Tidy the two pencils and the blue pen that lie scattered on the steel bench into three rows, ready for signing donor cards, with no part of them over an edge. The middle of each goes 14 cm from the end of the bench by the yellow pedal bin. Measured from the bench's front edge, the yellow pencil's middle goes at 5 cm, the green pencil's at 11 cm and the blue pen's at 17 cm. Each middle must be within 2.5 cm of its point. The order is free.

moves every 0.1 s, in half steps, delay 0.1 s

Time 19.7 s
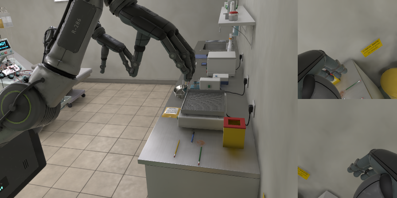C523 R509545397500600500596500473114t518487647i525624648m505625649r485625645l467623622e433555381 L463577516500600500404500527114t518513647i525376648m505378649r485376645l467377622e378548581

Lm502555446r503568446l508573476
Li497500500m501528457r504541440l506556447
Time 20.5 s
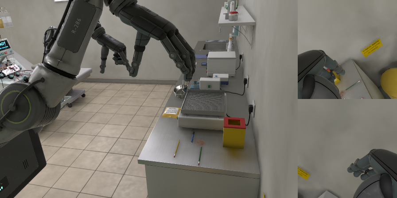C523 R509545397500600500596500473114t518487647i525624648m505625649r485625645l467623622e433555381 L463577516500600500404500527082t518513647i518377648m508448589r488452579l474454572e378548581

L552548526t500489501i500510500
L571566533t500491500i500509499
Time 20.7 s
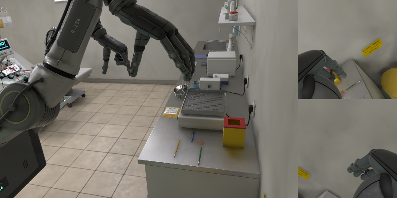C523 R509545397500600500596500473114t518487647i525624648m505625649r485625645l467623622e433555381 L465579518500600500404500527073t518509648i518387650m508448588r488452579l475454571e381551582

L584580539i500510499
L586588540501498498500t500497498i500510493
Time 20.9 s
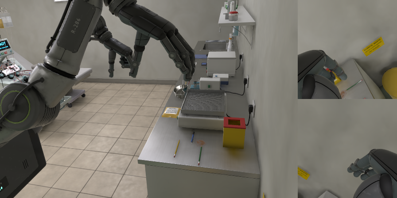C523 R509545397500600500596500473114t518487647i525624648m505625649r485625645l467623622e433555381 L471584520500600500404500527062t518500650i518393649m508448588r488452579l475454571e387556585

L583594540t500494500i500510488
L575592538t500491500i501510484
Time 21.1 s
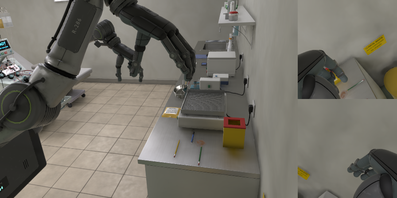C523 R509545397500600500596500473114t518487647i525624648m505625649r485625645l467623622e433555381 L479592524499600500404499527057t518499648i518401647m508448588r488452579l475454571e395563588

L559580530501498498500t500491498i501509487e568598524
L545564523t500490491i501509493e552582516
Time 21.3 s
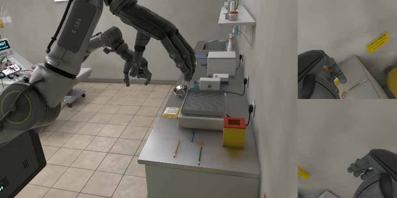C523 R509545397500600500596500473114t518487647i525624648m505625649r485625645l467623622e433555381 L486600528499600499404500526048t518494648i519408636m508448588r488452579l475454571e402572591

L534552517t500489484i501509498e542568512
L532550517t500490483i501510500
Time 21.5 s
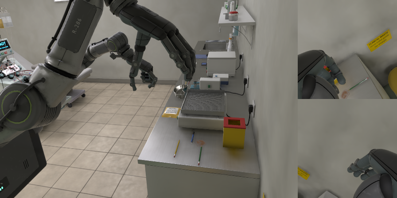C523 R509545397500600500596500473114t518487647i525624648m505625649r485625645l467623622e433555381 L491606530499600499403500526038t519487645i519414630m508448588r488452579l475454571e407579593

L541568521t501491489i501505500
L554590527t502491495i501505500
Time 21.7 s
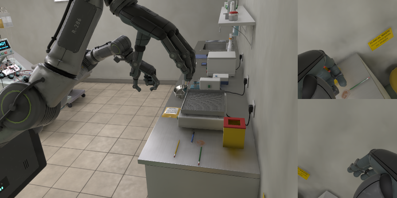C523 R509545397500600500596500473114t518487647i525624648m505625649r485625645l467623622e433555381 L495610532500600500403500526027t519479633i520420630m508448588r488452579l475454571e409584594

L563606532501498498500t502491499i501504500
L564614533i500504500
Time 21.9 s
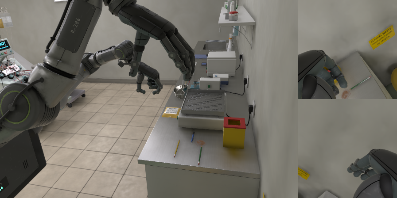C523 R509544397500600500596500473114t518487647i525624648m505625649r485625645l467623622e433555381 L499617534500600500403500526020t520474629i521423630m508448588r488452579l475454571e413590594

L559616530t500493500
L554618527501498498500t500498500
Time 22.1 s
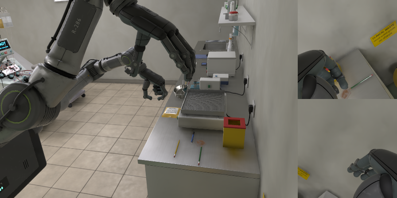C523 R509545397500600500596500473114t518487647i525624648m505625649r485625645l467623622e433555381 L505627537500600500403500525014t521468628i521426630m508448588r488452579l475454571e417600595

L552618526t500498500
L550620526t500497500
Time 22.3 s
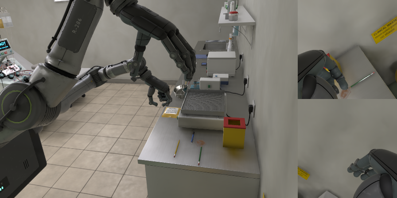C523 R509545397500600500596500473114t518487647i525624648m505625649r485625645l467623622e433555381 L510637539500600500403500525010t521465628i521426630m508448588r488452579l475454571e420611594

L548622525501498498500t500500499i500502499
L545626526t501497498i501505498m500500498r500500498l500500499
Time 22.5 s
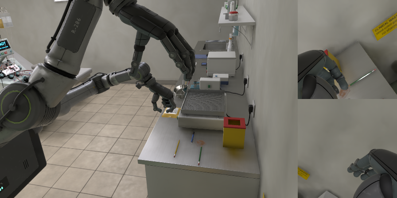C523 R509544397500600500596500473114t518487647i525624648m505625649r485625645l467623622e433555381 L515648542500600500403500525009t521464628i521426630m508448588r488452579l475454571e422621593

L542626524t500498500i500499500m499500500r499500500l500500501
L539626524501498498500t500498500i500501500r500500499l500499500
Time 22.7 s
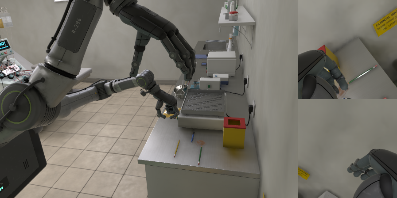C523 R509545397500600500596500473114t518487647i525624648m505625649r485625645l467623622e433555381 L519659544500600500403500524008t521464627i521428629m508448588r488452578l475454570e424631592

L536626522i500498501m500500501r500500501l500500501
L534628521
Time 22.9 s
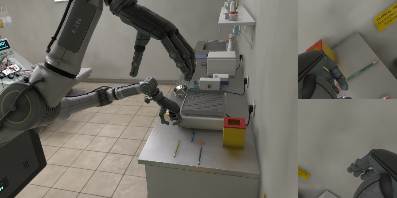C523 R509545397500600500596500473114t518487647i525624648m505625649r485625645l467623622e433555381 L523670547500600500403500524006t521462628i521428629m507448588r488452578l475453571e425640589

L531624522501498498500
L527620521
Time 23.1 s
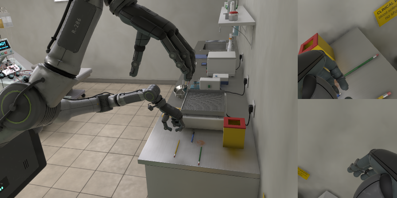C523 R509545397500600500596500473114t518487647i525624648m505625649r485625645l467623622e433555381 L526681549500600500403500523006t521462628i522427629m507448588r488452578l475453571e425649586

L520598517
L511574512
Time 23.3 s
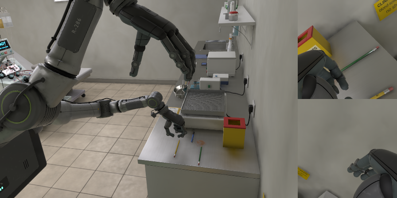C523 R509545397500600500596500473114t518487647i525624648m505625649r485625645l467623622e433555381 L529692551500600500403500523006t521462627i522427630m508448588r488452579l474454571e425656583

L506540506
L502518501
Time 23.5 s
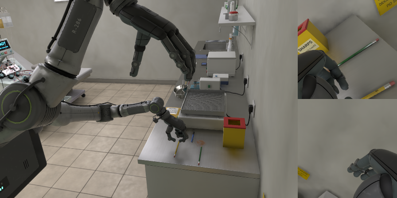C523 R509545397500600500596500473114t518487647i525624648m505625649r485625645l467623622e433555381 L531699552500600500403500523006t521462627i522427630m508448588r488452579l474454571e425661581

hold
hold
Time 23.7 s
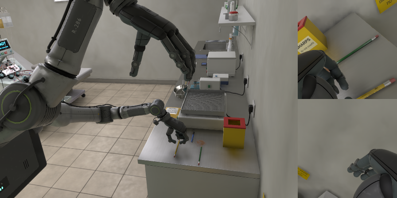C523 R509545397500600500596500473114t518487647i525624648m505625649r485625645l467623622e433555381 L531702552500600500403500523006t521462627i522427630m508448588r488452579l474454571e425662580

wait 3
L497498498
hold
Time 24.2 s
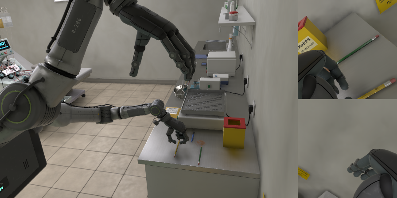C523 R509545397500600500596500473114t518487647i525624648m505625649r485625645l467623622e433555381 L531702552500600500403500522006t521462627i522427630m508448588r488452579l474454571e425663580

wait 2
L494512499
L492526497
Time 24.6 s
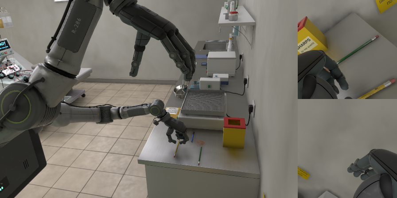C523 R509545397500600500596500473114t518487647i525624648m505625649r485625645l467623622e433555381 L531702552500600500403500522006t521462627i522427630m508448588r488452579l474454571e425663580

L490536496
L492538497
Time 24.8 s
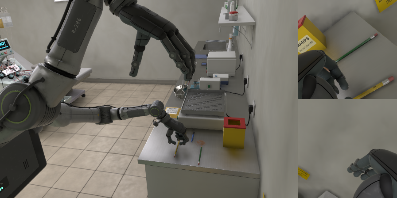C523 R509545397500600500596500473114t518487647i525624648m505625649r485625645l467623622e433555381 L531704552500600500403500522006t521462627i522427630m508448588r488452579l474454571e424663580

L494532499
L497524498
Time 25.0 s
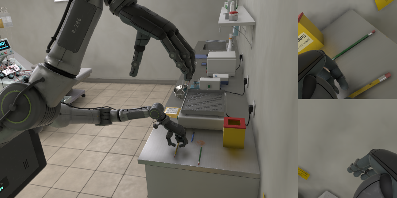C523 R509545397500600500596500473114t518487647i525624648m505625649r485625645l467623622e433555381 L530708552500600500403500522006t521462627i522427630m508448588r488452579l474454571e424666579

L498514499
hold
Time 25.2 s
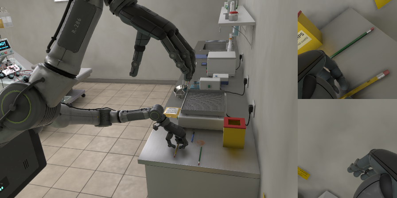C523 R509545397500600500596500473114t518487647i525624648m505625649r485625645l467623622e433555381 L530710552500600500403500523006t521462627i522427629m508448588r488452579l474454571e423667579

Li499499501
hold
hold
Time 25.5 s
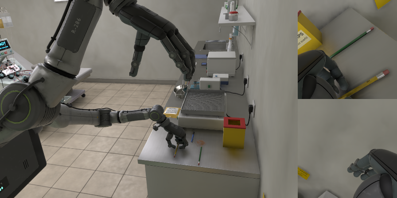C523 R509545397500600500596500473114t518487647i525624648m505625649r485625645l467623622e433555381 L530710552500600500403500523006t521462627i521428629m508448588r488452579l474454571e423667578

Lt500497501i500502501
Lt500495501i500504501
hold
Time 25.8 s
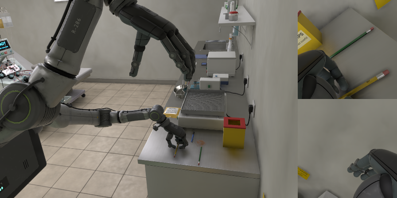C523 R509545397500600500596500473114t518487647i525624648m505625649r485625645l467623622e433555381 L530710552501600500403501523004t521460628i521428629m508448588r488452579l474454571e423667578

Lt500496500i501504501
Lt500497500i501505501
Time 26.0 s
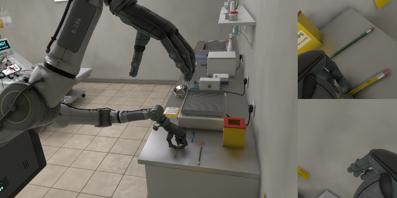C523 R509545397500600500596500473114t518487647i525624648m505625649r485625645l467623622e433555381 L530710552500600500403501523000t521457628i522431629m508448588r488452579l474454571e423667578

Lt500497500
Lt500496500i500505500
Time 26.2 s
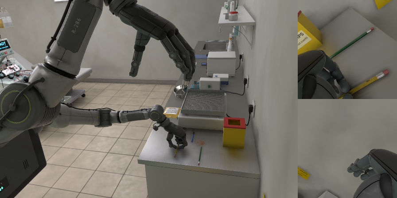C523 R509545397500600500596500473114t518487647i525624648m505625649r485625645l467623622e433555381 L530710552501600500403501523000t521455628i523434630m508448588r488452579l474454571e423667578

Lt500499499i500501499
Lt500497497i500503498m500500498r500500498l501500498
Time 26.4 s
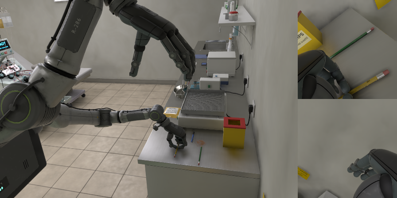C523 R509545397500600500596500473114t518487647i525624648m505625649r485625645l467623622e433555381 L530710552501600500403501523000t521455629i522435630m508448588r488452579l474454571e423667578

Lm500500496r500500497l501500497
L496500500t501496498i501504499r500500496
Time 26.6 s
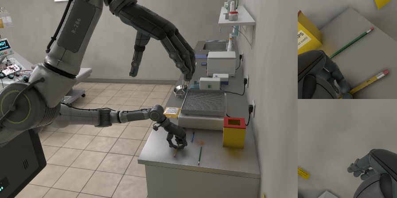C523 R509545397500600500596500473114t518487647i525624648m505625649r485625645l467623622e433555381 L530710552500600500403500523000t521455627i522435629m508448587r488452578l475454570e423667578

L496494500i501504499m500500496r500500496l500500497
L496484500
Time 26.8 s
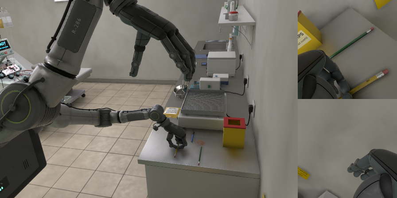C523 R509545397500600500596500473114t518487647i525624648m505625649r485625645l467623622e433555381 L530710552500600500403500523000t521454627i523435629m508448584r488452575l475454568e423667578

L498472499t500495498i500505497m500500496r500499497l501499497
L498462499
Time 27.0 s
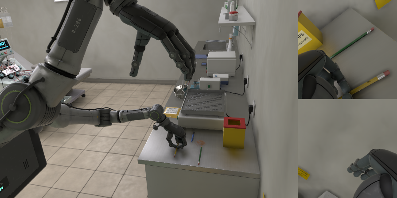C523 R509545397500600500596500473114t518487647i525624648m505625649r485625645l467623622e433555381 L530708552500600500403500522000t521454627i523436630m508448582r488452573l475453567e423667579

L498460499t501493497i501507496m500500496r500499497l501499497
L498466499m500500497r500499497
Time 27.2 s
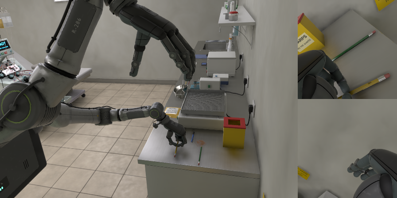C523 R509545397500600500596500473114t518487647i525624648m505625649r485625645l467623622e433555381 L530705552500600500403500522000t520454627i522436630m508448580r488452572l475452565e424665579

Lm500499497r500499497l500500497
Lm500499497r499499497l500499498
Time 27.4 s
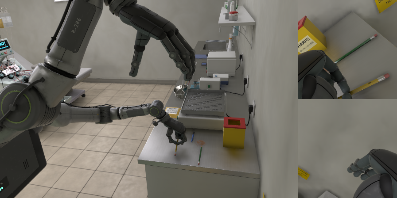C523 R509545397500600500596500473114t518487647i525624648m505625649r485625645l467623622e433555381 L530702552500600500403500523000t521454627i522436630m508448578r489451570l475452563e424663580

hold
hold
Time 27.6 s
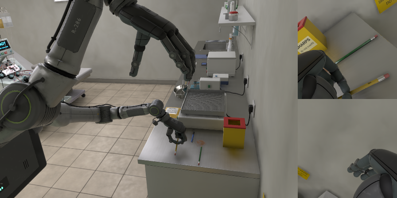C523 R509545397500600500596500473114t518487647i525624648m505625649r485625645l467623622e433555381 L530702552500600500403500523000t521454627i522436630m508447575r488451568l475451562e424662581

L497498498m500499499r500498499l500499499
L494498499
L483490501
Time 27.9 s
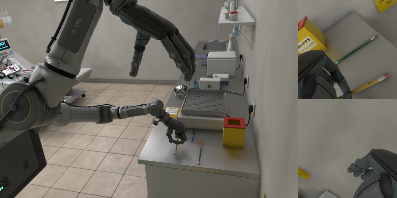C523 R509545397500600500596500473114t518487647i525624648m505625649r485625645l467623622e433555381 L530702552500600500403500522000t521454627i522436630m508446575r488450567l474451561e424662581

L467482508
L441472515
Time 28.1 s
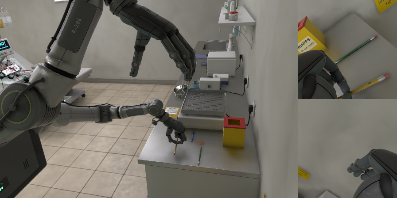C523 R509545397500600500596500473114t518487647i525624648m505625649r485625645l467623622e433555381 L529701552500600500403500522000t521454627i522436630m508446574r488449567l474450561e424662581

L416470521500498500500
L399476526
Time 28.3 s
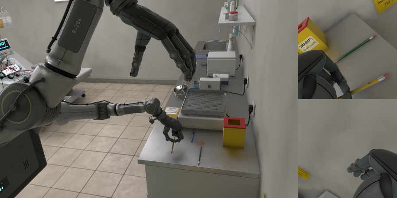C523 R509545397500600500596500473114t518487647i525624648m505625649r485625645l467623622e433555381 L524699554501600500403500522000t521454627i522436630m508446574r488449567l474450561e420658585

L390486528
L391502526499500502500
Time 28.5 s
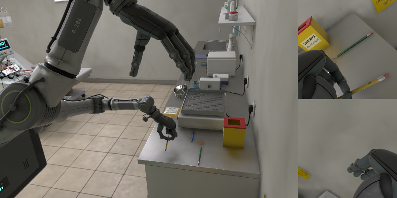C523 R509545397500600500596500473114t518487647i525624648m505625649r485625645l467623622e433555381 L515696557501600501402501521000t521454627i522436630m508446574r488449567l474450561e412651592

L395514524
L410532519
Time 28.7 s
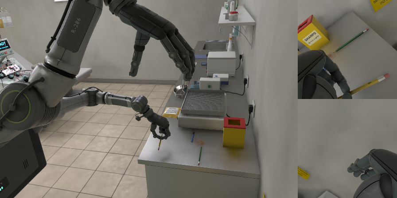C523 R509544397500600500596500473114t518487647i525624648m505625649r485625645l467623622e433555381 L506697559501600501402501521000t521454627i522436630m508446574r488449567l474450561e404640598

L437548515
L462558507
